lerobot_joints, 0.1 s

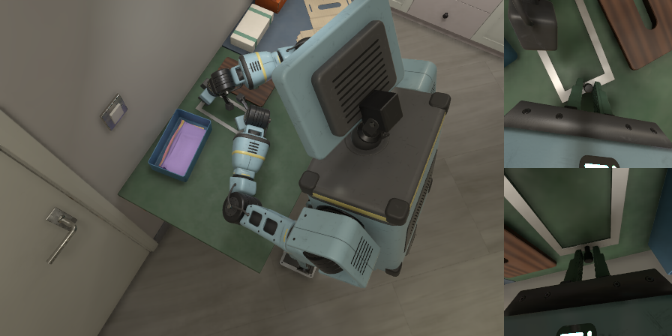R joints 86 22 -80 69 -135 67 -121, 663 -157 22, 45 -5 -89, 11 99 0, 20. L joints 69 -2 -71 85 -149 80 33, 468 -135 26, 32 -28 -90, -66 -75 0, 20. Torso joints 453. Base. Camera 164 479 1302, 14 -33 -93, -89 -46 3
{"right_j1.pos": 86.2, "right_j2.pos": 21.8, "right_j3.pos": -80.1, "right_j4.pos": 69.1, "right_j5.pos": -134.8, "right_j6.pos": 66.7, "right_j7.pos": -120.7, "right_grip.pos": 18, "left_j1.pos": 68.5, "left_j2.pos": -1.9, "left_j3.pos": -71.2, "left_j4.pos": 85.0, "left_j5.pos": -149.1, "left_j6.pos": 80.1, "left_j7.pos": 33.1, "left_grip.pos": 18, "t1.pos": 452.9, "forward.pos": 0.0, "left.pos": 0.0, "turn_left.pos": 0.0}

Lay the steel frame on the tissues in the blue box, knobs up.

{"right_j1.pos": 86.2, "right_j2.pos": 21.9, "right_j3.pos": -80.1, "right_j4.pos": 69.2, "right_j5.pos": -134.7, "right_j6.pos": 66.9, "right_j7.pos": -120.7, "right_grip.pos": 11, "left_j1.pos": 68.5, "left_j2.pos": -1.9, "left_j3.pos": -71.2, "left_j4.pos": 85.1, "left_j5.pos": -149.1, "left_j6.pos": 80.1, "left_j7.pos": 33.1, "left_grip.pos": 11, "t1.pos": 452.9, "forward.pos": 0.0, "left.pos": 0.1, "turn_left.pos": 0.0}
